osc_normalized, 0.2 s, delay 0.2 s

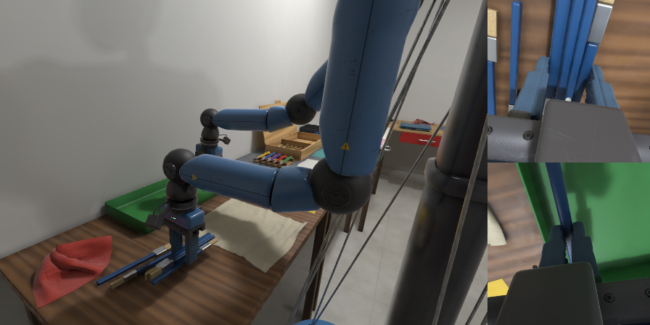R 607 -85 83, 7 0 -100, 100 0 7, 11. L 383 262 45, 0 1 -100, -100 6 1, 42. Base. Camera -2 626 456, 50 -80 -32, -84 -54 4

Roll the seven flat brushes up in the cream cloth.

[-0.083, -0.047, 0.012, 0.001, 0.018, 0.000, 0.81, 0.007, -0.220, 0.012, -0.001, 0.005, 0.016, 0.16, 0.000, 0.000, 0.000]
